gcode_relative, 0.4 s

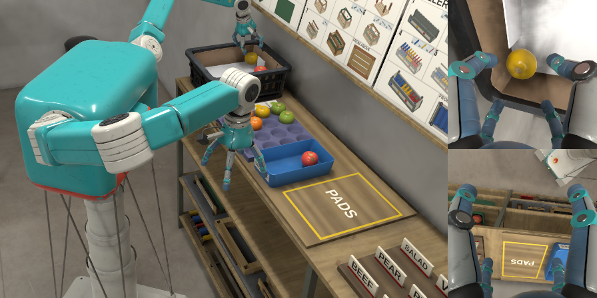R 449 -178 285, 0 0 -100, 0 100 0, 126, tips 0 -73 123, 72 0 123, 0 72 123, -72 0 123. L 281 804 167, 15 30 -94, -11 -94 -32, 79, tips 0 46 123, 46 0 123, 0 -46 123, -46 0 123. Base. Camera 640 -1132 1011, -18 80 -57, 97 25 4

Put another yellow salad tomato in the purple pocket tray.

T2 G91 G1 X0.1 Y7.4 Z-12.4 A0.0 B0.0 C0.0 S79.4
